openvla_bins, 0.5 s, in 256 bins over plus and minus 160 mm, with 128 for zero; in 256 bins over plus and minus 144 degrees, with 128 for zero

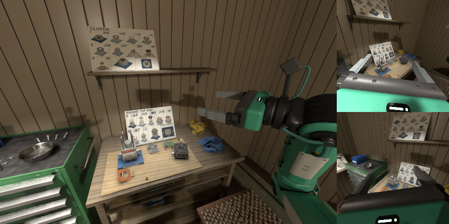R 123 -28 347, -74 -20 64, 65 -46 61, 110. L -407 99 271, 47 -29 83, 88 28 -39, 110. Base. Head -10 24. Camera 681, 0 -92 -40

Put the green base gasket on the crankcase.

128 128 128 128 128 128 255 128 128 128 128 128 128 255 232 116 130 128 128
